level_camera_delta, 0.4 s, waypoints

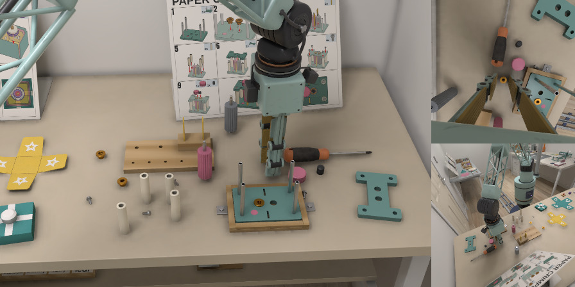R 116 839 971, 0 100 0, 17 0 -98, 35. Base. Camera 869, 0 63 77, 100 0 0

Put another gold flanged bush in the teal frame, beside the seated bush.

R500500500500500500479 B500500500
